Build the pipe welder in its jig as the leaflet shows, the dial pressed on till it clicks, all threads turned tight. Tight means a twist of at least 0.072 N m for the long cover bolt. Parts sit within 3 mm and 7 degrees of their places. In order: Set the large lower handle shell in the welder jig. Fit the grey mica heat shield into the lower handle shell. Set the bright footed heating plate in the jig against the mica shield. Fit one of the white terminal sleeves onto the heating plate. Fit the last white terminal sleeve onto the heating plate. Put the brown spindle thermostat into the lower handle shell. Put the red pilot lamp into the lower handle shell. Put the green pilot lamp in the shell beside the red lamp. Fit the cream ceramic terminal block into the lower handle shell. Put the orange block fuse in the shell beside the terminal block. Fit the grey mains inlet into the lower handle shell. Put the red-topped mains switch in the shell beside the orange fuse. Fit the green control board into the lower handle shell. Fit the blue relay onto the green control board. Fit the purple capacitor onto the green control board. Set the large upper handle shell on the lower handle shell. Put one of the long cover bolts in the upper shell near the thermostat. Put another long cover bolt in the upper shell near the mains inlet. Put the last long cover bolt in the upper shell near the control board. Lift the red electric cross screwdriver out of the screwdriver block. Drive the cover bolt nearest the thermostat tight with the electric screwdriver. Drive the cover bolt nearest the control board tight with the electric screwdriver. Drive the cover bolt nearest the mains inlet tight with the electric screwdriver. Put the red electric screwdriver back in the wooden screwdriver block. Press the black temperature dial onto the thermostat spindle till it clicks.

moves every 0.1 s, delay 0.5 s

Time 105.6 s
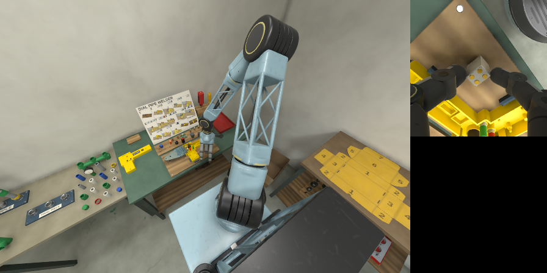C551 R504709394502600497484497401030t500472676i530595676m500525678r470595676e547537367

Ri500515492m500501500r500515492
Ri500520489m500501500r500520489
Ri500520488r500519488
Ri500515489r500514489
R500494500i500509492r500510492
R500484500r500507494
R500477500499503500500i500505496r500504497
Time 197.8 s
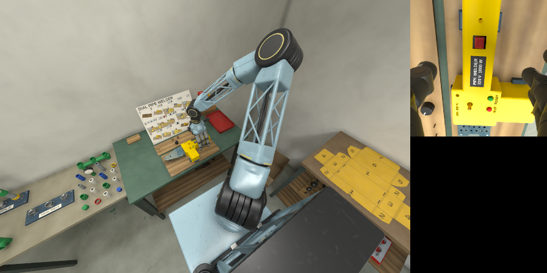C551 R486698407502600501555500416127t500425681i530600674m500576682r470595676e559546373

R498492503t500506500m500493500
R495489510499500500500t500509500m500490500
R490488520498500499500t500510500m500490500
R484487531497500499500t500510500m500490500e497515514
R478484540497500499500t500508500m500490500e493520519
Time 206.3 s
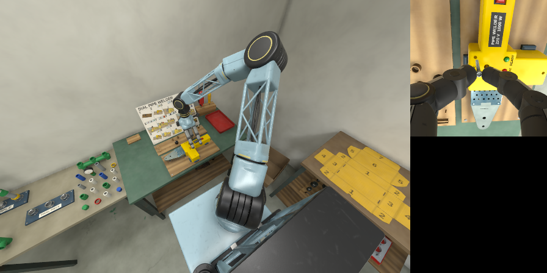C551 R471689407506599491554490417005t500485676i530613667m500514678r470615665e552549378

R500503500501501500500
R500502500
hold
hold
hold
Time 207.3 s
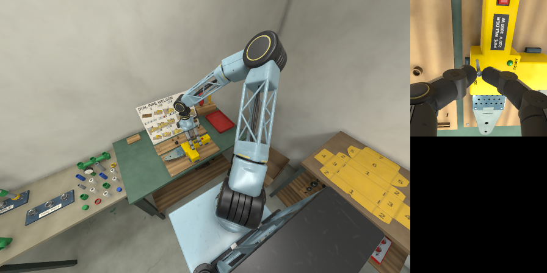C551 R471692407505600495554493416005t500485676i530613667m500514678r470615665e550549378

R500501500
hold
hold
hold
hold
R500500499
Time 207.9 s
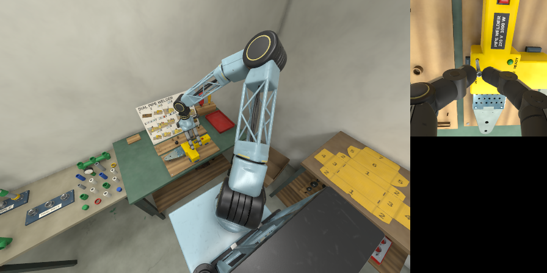C551 R471692407505600495554493416005t500485676i530613667m500514678r470615665e550549378

R501499499
hold
R500500500
hold
R500501500
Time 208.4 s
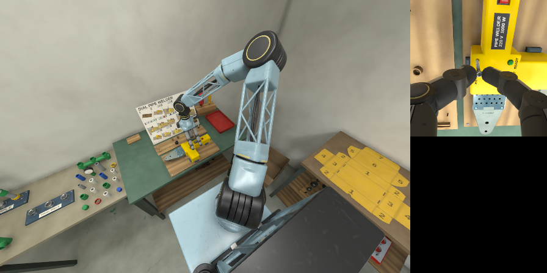C551 R471692407505600495554493416005t500485676i530613667m500514678r470615665e550549378

hold
hold
hold
hold
R500500500
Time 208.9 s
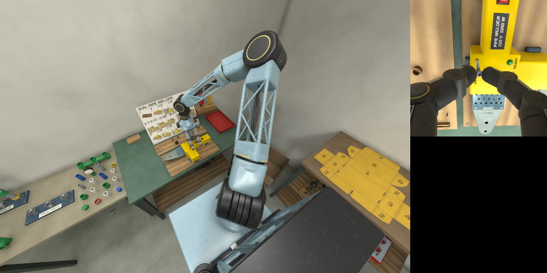C551 R471692407505600495554493416005t500485676i530613667m500514678r470615665e550549378

R500501500
R500502500
R500502500
R500502500
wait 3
R500505500
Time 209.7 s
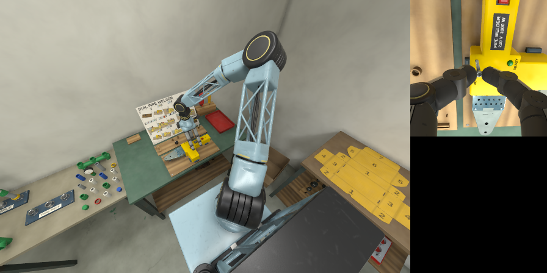C551 R471693407505600495554493416005t500485676i530613667m500514678r470615665e550549378

R500511500
R500514500
R500512500
R500508500
R500506500
R500504500
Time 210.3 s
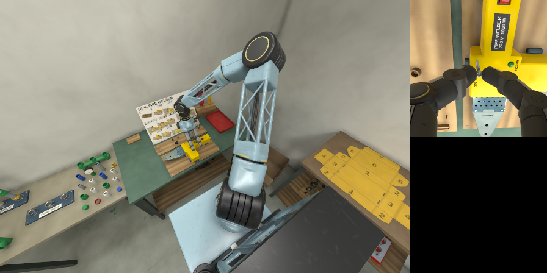C551 R471694407505600495554493416005t500485676i530613667m500514678r470615665e550550379

Rt500502500i500505496m500497499r500504497
Rt500501500i500502499m500499500r500501499
Rt500499500i500501500m500501500r500499500
Rr500499501
Rt500499500m500501500r500497502
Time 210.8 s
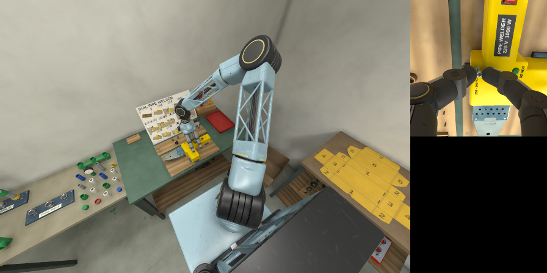C551 R471699407505600495554493416005t500485676i530613667m500514678r470615665e549553381

Rt500499500m500501500r500497503
Rt500497500m500503500r500499501
Rt500496500m500503500
Ri500506495m500502500r500508494
Rt500498499i500507494r500509493
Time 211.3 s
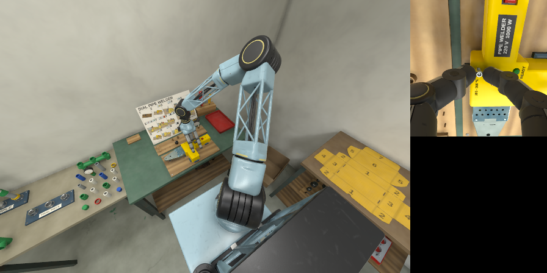C551 R471700407505600495554493416008t500484676i530613666m500515679r470616665e548553381

Ri500506496m500500499
Ri500505496r500506495
Ri500505496
Ri500507494r500504497
hold
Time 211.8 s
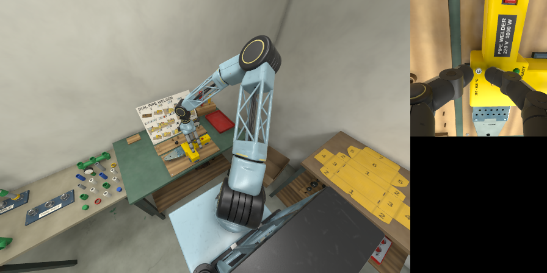C551 R471699407505600495554493416014t500481677i530614666m500518679r470616664e548553381

R500498500
R500491501i500502498
R500485503t500497500m500502500
R501484509t500495500i500502498m500505500
R503489517499500500500i500503497e509504501
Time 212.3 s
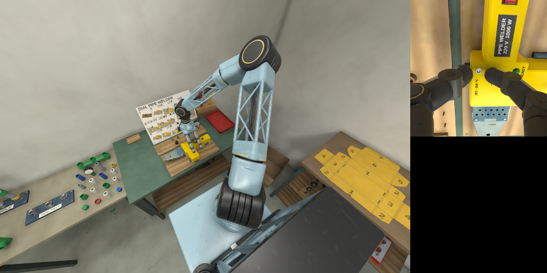C551 R471699407505600495554493416014t500480676i530622659m500518678r470624658e548553381

R505497529e509514508
R507504539499500500500
R507507546
R507507549499500499500
R507507549
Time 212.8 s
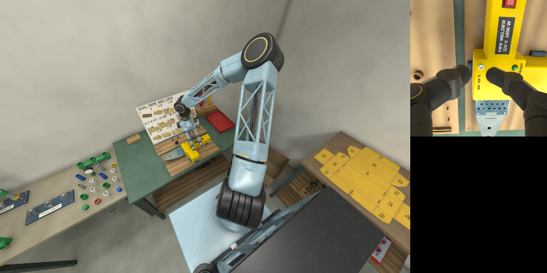C551 R471694409505600495554493416020t500477676i530622659m500521678r470623658e550551379

R507507547
R506505539500500500500
R505504529
R502506517
R501508508e500509505
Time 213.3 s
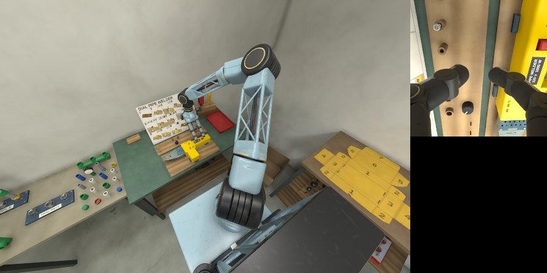C551 R474696431505600492554490416024t500475676i530622659m500523678r470623658e552560385

R500506503
hold
hold
hold
R500505500t500501500i500502498m500499500
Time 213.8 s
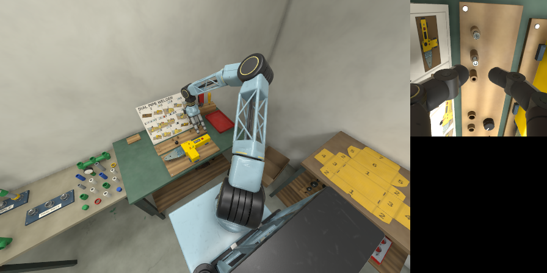C551 R477699446505599491554490416024t500475676i530622659m500523678r470623658e552570391

R501511499
R500513499t500502500i500501499m500498500r500499500
R500510500t500501500i500503497m500499500r500501499
R500506500t500499500m500501500r500502498
R500504500t500501500i500502498m500498500r500503498
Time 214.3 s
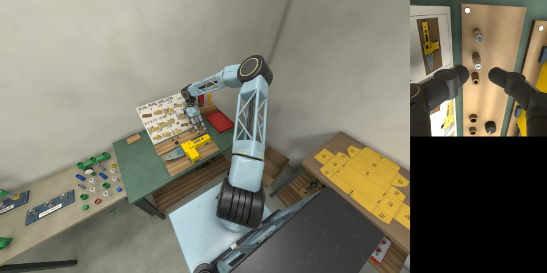C551 R477700447505600492554490416024t500475676i530622659m500523678r470623658e552572392

R500502500i500504496m500499500r500504497
R500502500t500501500i500504496
Rt500502500i500502498m500498500r500499500
Rt500499500i500504496m500501500r500500499
Rt500501500i500503497m500498500r500500499
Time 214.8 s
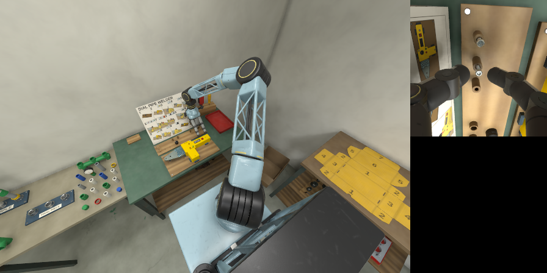C551 R477705447505600492554490416022t500476676i530621660m500522678r470621660e551574393

Ri500506495m500499500r500505496
Ri500505496m500498500r500505496
Ri500505495m500500501r500506495
Rt500504500i500503497m500497500
Rm500495500
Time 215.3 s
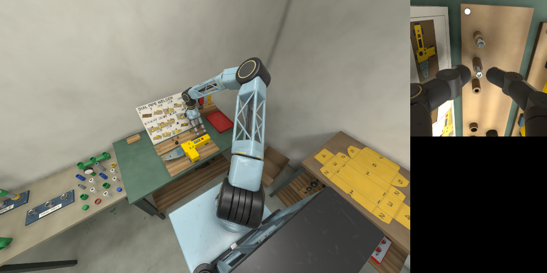C551 R477706447505600492554490416019t500478676i530619662m500520678r470619662e551575394

Rt500504500m500495500
Rt500504500m500495500
Rt500504500m500495500
Rt500504500m500495500
Rt500501500i500499501m500497499
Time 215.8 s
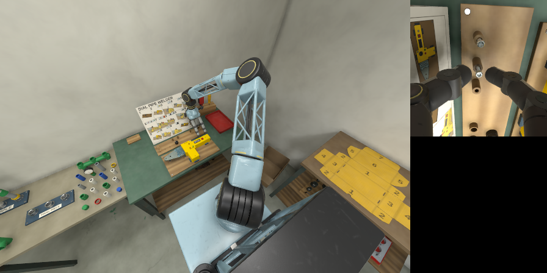C551 R477706447505600492554490416015t500480676i530624657m500518678r470624658e551575394

Ri500496503m500497498r500498501
Ri500494505r500497502
Rt500501499i500494505r500497502
Ri500495504m500498499
hold
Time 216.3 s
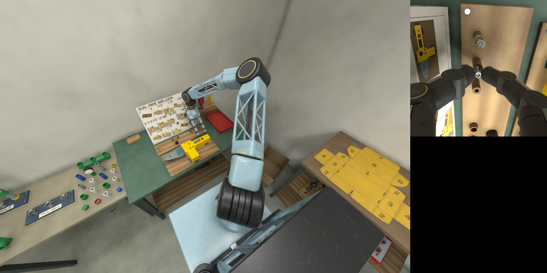C551 R477706447505600492554490416006t500484676i530624657m500513679r470624658e551575394

hold
R500490500
R500479499i500499501r500505496
R502470497
R505469493
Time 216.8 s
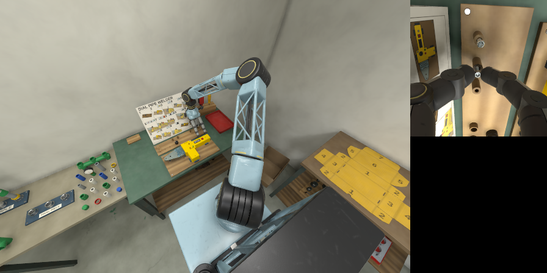C551 R477706447505600492554490416006t500483676i530617663m500512678r470615665e551575394

R511474486e514479485
R517482476500500500500e520478482
R524487467501500501500e525474477
R529488461502500501500e527469471
R532488458e527468468
R531489458501500501500e525470467
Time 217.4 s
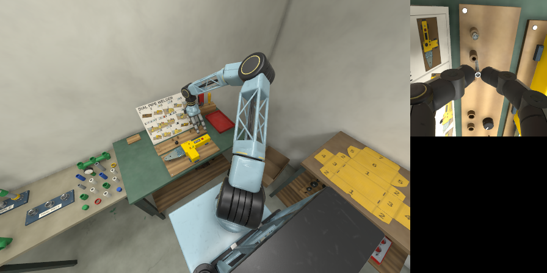C551 R478696446505600492554490416006t500483676i530616664m500513678r470617664e553568390

R526490464501500501500e521475470
R521493471
R513498482500500500500
R507504490
R503506497
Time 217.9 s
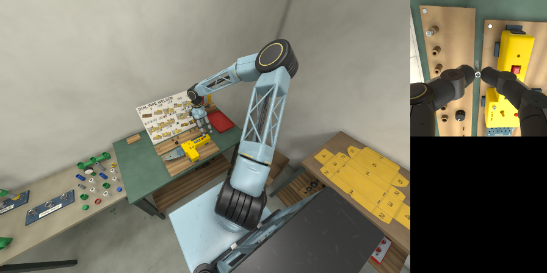C551 R490688429504600495554493416006t500483676i530616664m500513678r470617664e564553377

R501505499
R500504500
R499503500
R499503500
R500502500
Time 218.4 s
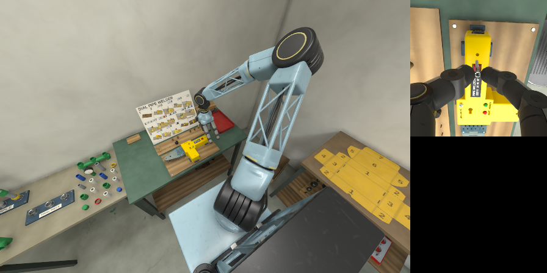C551 R499686416503600497554496416006t500483676i530616664m500513678r470617664e571544366

R501503500
hold
R500502500
hold
hold
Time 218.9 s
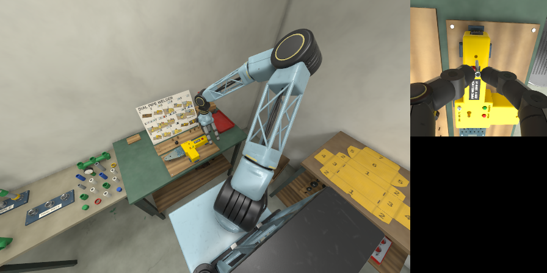C551 R500688416503600496554495416006t500483676i530616664m500513678r470617664e571546367

hold
R500502500501500500500
R499505501501500499500
R499506501501500499500
R499505500
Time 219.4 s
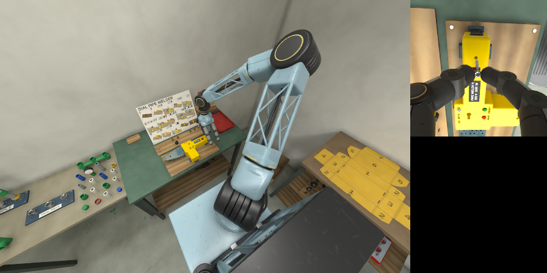C551 R500689416503600496554495416006t500483676i530616664m500513678r470617664e571546368

R500503499
R500502500
hold
hold
hold
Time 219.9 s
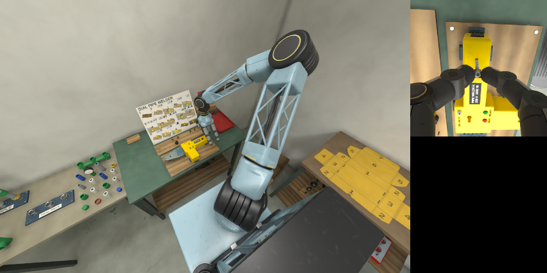C551 R500691416504600497554495416006t500483676i530616664m500513678r470617664e570546369

R500500499
hold
hold
hold
hold
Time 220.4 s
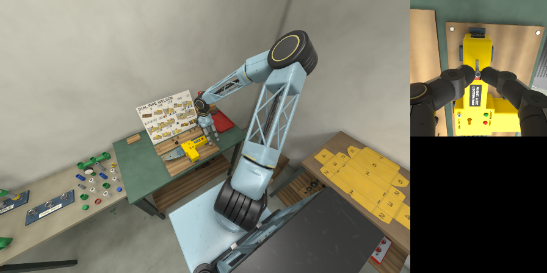C551 R500692416504600498554496416006t500483676i530616664m500513678r470617664e569547369

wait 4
R500501500
hold
R500502500
R500502500
R500502500
R500502500
hold
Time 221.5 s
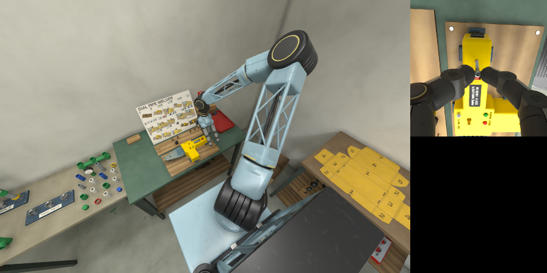C551 R500692416504600498554496416006t500483676i530616664m500512678r470617664e569547369

hold
hold
R500505500
R500511500
R500513500
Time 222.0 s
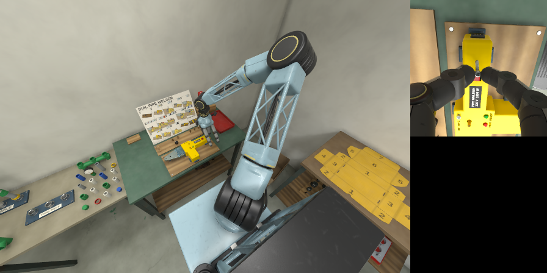C551 R499693416504600498554496416006t500483676i530616664m500512678r470617664e569547370

R499511500
R499509500
R500507500
hold
Rm500499500r500502499
Rr500501499
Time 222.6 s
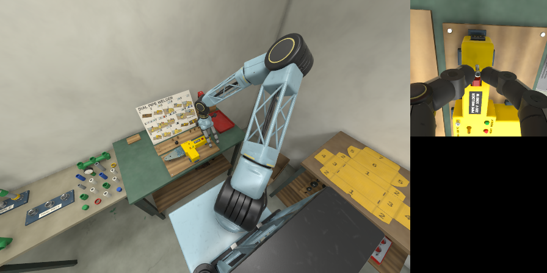C551 R500697416504600498554496416006t500483676i530616664m500512678r470617664e569549372

Rt500499500m500501500r500499500
Rr500500501
Rt500498500m500501500
Rt500498500m500501500
Rt500498500m500502500
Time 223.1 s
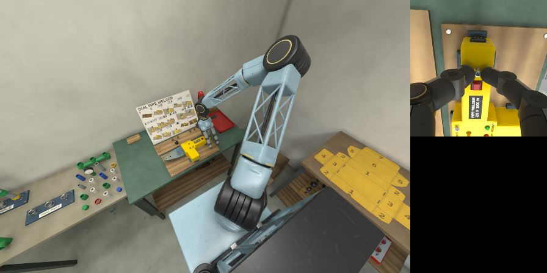C551 R500700416504600498554496416006t500483676i530616664m500513678r470618663e568551373

Ri500504497m500503500r500504497
Ri500507495m500503500r500506496
Ri500507494r500506495
Ri500505496
Ri500503497r500502498
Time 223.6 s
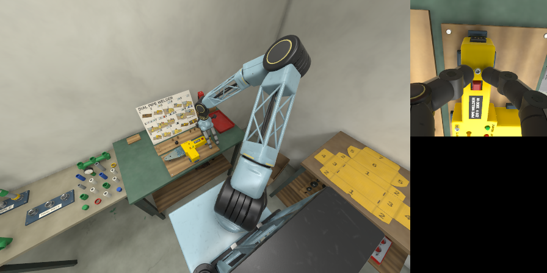C551 R500700416504600498554496416009t500481676i530616664m500514678r470617663e568551373

Rr500505496
hold
Ri500504496r500503497
R500499500i500505496
R499490500
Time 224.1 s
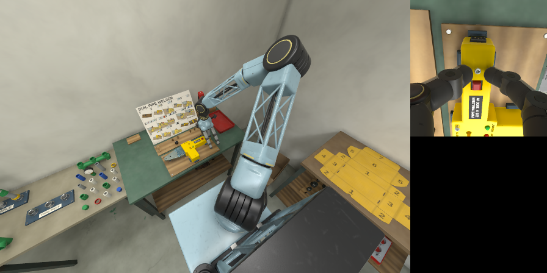C551 R500700416504600498554496416013t500480676i530624658m500517678r470620661e568551373

R499481503t500498500m500502500
R496480511500501500500t500495500i500501499m500505500e503497496
R491488522499502500500
R485499536498503500500
R481507547497503499500
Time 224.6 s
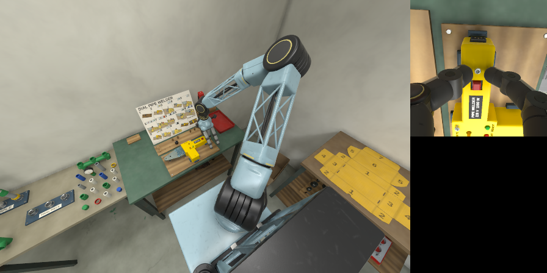C551 R500699416504600498554496416013t500481676i530623659m500517678r470624657e568551373

R480511553497504499500
R479512553498504500500e481537531
R482510547499504500500e482534526
R485509539499503500500e483529521
R490509525500502500500
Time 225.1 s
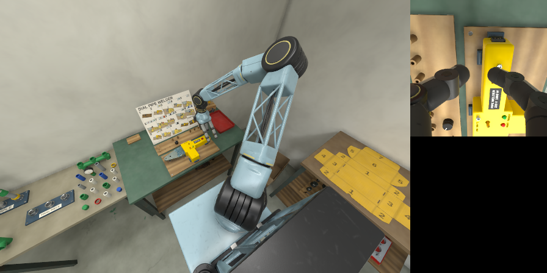C551 R495693427504600496551494414023t500476676i530625657m500522678r470624657e567552375

R495508513
R499505504
R499502501501500500500
hold
R500500500
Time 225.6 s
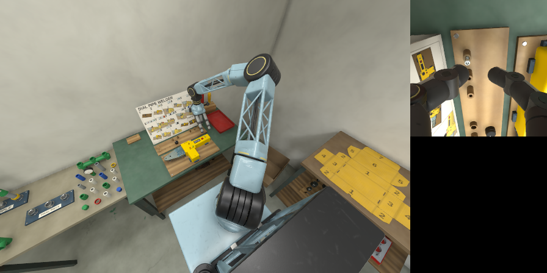C551 R486698450504599490546489412023t500476676i530625657m500522678r470624657e558570389

hold
hold
R500505500t500503500m500497500
R501510500t500502500i500498502m500496499r500498502
R501512500499501500500t500501500i500500499m500498500r500501500
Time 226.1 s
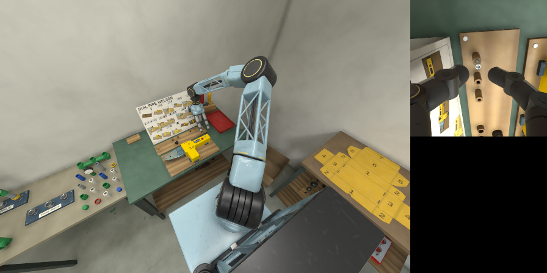C551 R485700452505599491545490411023t500476676i530625657m500522678r470624657e556573392

R500509499m500498500
R500506499t500502499i500499501m500497499r500498502
R500503500t500501500i500503497m500499500r500499500
R500502500t500501500i500504497m500501500r500501499
Ri500504496
R500501500r500505496
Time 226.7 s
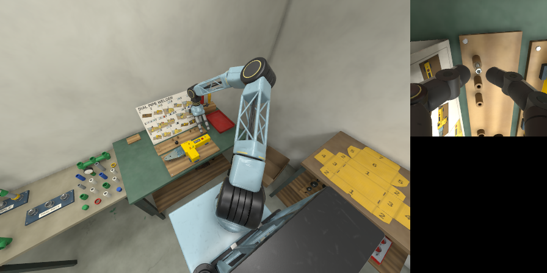C551 R485704452504599491545490411019t500477676i530624658m500519678r470624658e556574392

Ri500502498r500503497
hold
hold
hold
Rt500501500m500499500
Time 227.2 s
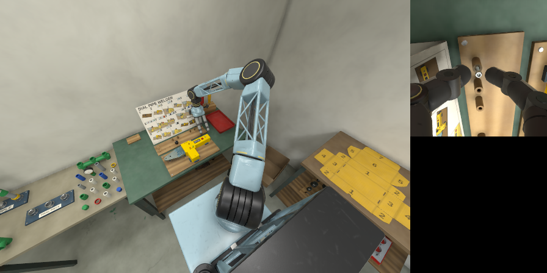C551 R485706452504599490545489411017t500478675i530623659m500519678r470622659e555576393

Rt500504500m500495500
hold
Rt500504500m500495500
Rt500504500m500495500
Rt500504500m500495500
Rt500504500m500495500
R499500500t500501499i500498502m500497498r500498502
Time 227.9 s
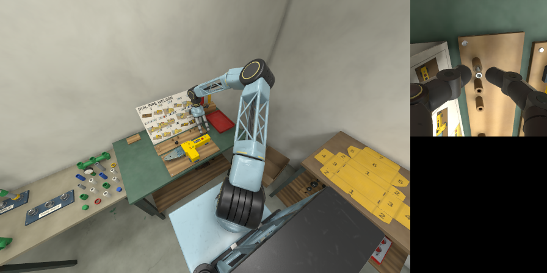C551 R485706452504599490545489411016t500479675i530625656m500518678r470625657e555576393

Rt500500499i500495505r500495504
Ri500494505r500493506
Rm500498499r500494505
hold
Ri500497502r500497502
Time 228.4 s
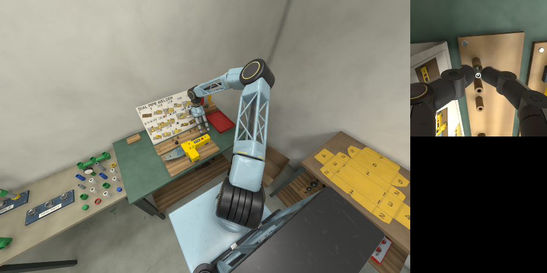C551 R485706452504599490545489411006t500484676i530625656m500513679r470625657e555576393

R500498500
R500488499
R500477499
R500469495
R500470489e507480488
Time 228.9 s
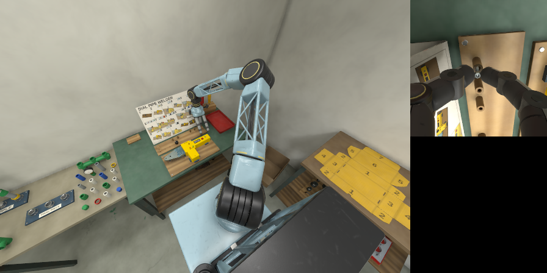C551 R485706452504599490545489411006t500483675i530619662m500512678r470618663e555576393

R499477477e509478486
R499485464500500501500e510475483
R499490452501500501500e510471479
R499490446501500501500
R498491443
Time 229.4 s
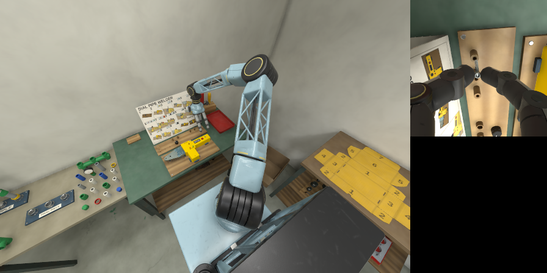C551 R485696451504599491545490411006t500483675i530616663m500512678r470616664e556571391

R498491443500500501500
R498491442
R499491442500500502500e505474475
R499491443
R498491443
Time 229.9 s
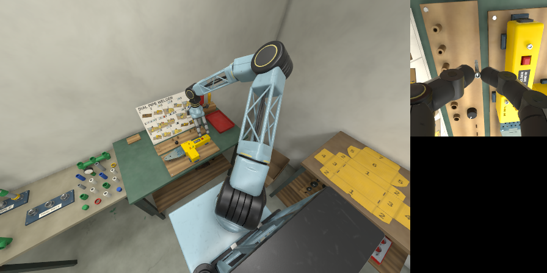C551 R485689430503600493545492411006t500483675i530616663m500512678r470616664e560557381

R498491443499500501500
R497492445500500502500
R499493453
R499496463
R499505478
